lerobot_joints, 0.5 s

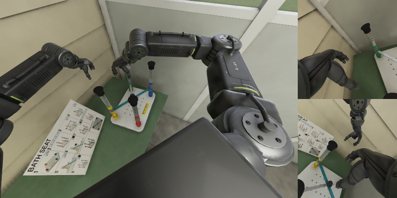R joints 89 50 -85 115 71 -60 31, 519 -106 486, 4 1 -100, 79 61 4, 69, tips 12 -1 105, 20 80 106, 5 80 106, -8 34 55, -18 32 50. L joints 84 20 -82 69 65 -58 31, 673 38 446, 2 -4 -100, -93 37 -3, 68, tips 12 1 105, 20 -80 105, 5 -79 105, -8 -34 55, -18 -33 50. Torso joints 835. Base. Camera 116 -33 834, 49 -28 -82, -49 -87 0
{"right_j1.pos": 89.4, "right_j2.pos": 50.3, "right_j3.pos": -84.7, "right_j4.pos": 114.9, "right_j5.pos": 71.3, "right_j6.pos": -60.4, "right_j7.pos": 31.2, "right_grip.pos": 85, "right_thumb_x.pos": 12.4, "right_thumb_y.pos": -1.4, "right_thumb_z.pos": 104.6, "right_index_x.pos": 20.2, "right_index_y.pos": 79.8, "right_index_z.pos": 105.5, "right_middle_x.pos": 4.9, "right_middle_y.pos": 79.9, "right_middle_z.pos": 105.6, "right_ring_x.pos": -8.1, "right_ring_y.pos": 34.0, "right_ring_z.pos": 55.1, "right_little_x.pos": -17.9, "right_little_y.pos": 32.3, "right_little_z.pos": 50.0, "left_j1.pos": 83.8, "left_j2.pos": 20.0, "left_j3.pos": -81.9, "left_j4.pos": 68.9, "left_j5.pos": 64.7, "left_j6.pos": -58.5, "left_j7.pos": 31.3, "left_grip.pos": 84, "left_thumb_x.pos": 12.4, "left_thumb_y.pos": 1.1, "left_thumb_z.pos": 104.8, "left_index_x.pos": 20.2, "left_index_y.pos": -79.5, "left_index_z.pos": 105.1, "left_middle_x.pos": 5.1, "left_middle_y.pos": -79.2, "left_middle_z.pos": 105.3, "left_ring_x.pos": -8.4, "left_ring_y.pos": -33.6, "left_ring_z.pos": 55.2, "left_little_x.pos": -18.0, "left_little_y.pos": -33.1, "left_little_z.pos": 49.7, "t1.pos": 835.1, "forward.pos": 0.0, "left.pos": 0.0, "turn_left.pos": 0.0}

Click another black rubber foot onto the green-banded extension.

{"right_j1.pos": 89.2, "right_j2.pos": 50.5, "right_j3.pos": -84.7, "right_j4.pos": 114.4, "right_j5.pos": 71.6, "right_j6.pos": -60.0, "right_j7.pos": 30.5, "right_grip.pos": 86, "right_thumb_x.pos": 12.4, "right_thumb_y.pos": -1.3, "right_thumb_z.pos": 104.6, "right_index_x.pos": 20.2, "right_index_y.pos": 79.9, "right_index_z.pos": 105.5, "right_middle_x.pos": 4.9, "right_middle_y.pos": 80.3, "right_middle_z.pos": 105.5, "right_ring_x.pos": -8.1, "right_ring_y.pos": 33.9, "right_ring_z.pos": 54.4, "right_little_x.pos": -17.7, "right_little_y.pos": 32.5, "right_little_z.pos": 49.4, "left_j1.pos": 83.8, "left_j2.pos": 19.3, "left_j3.pos": -81.9, "left_j4.pos": 67.9, "left_j5.pos": 64.8, "left_j6.pos": -58.4, "left_j7.pos": 31.0, "left_grip.pos": 84, "left_thumb_x.pos": 12.5, "left_thumb_y.pos": 1.1, "left_thumb_z.pos": 104.8, "left_index_x.pos": 20.4, "left_index_y.pos": -79.7, "left_index_z.pos": 105.1, "left_middle_x.pos": 4.6, "left_middle_y.pos": -80.0, "left_middle_z.pos": 105.1, "left_ring_x.pos": -8.5, "left_ring_y.pos": -34.1, "left_ring_z.pos": 54.8, "left_little_x.pos": -17.4, "left_little_y.pos": -33.0, "left_little_z.pos": 49.0, "t1.pos": 835.1, "forward.pos": -29.3, "left.pos": 64.3, "turn_left.pos": 0.1}
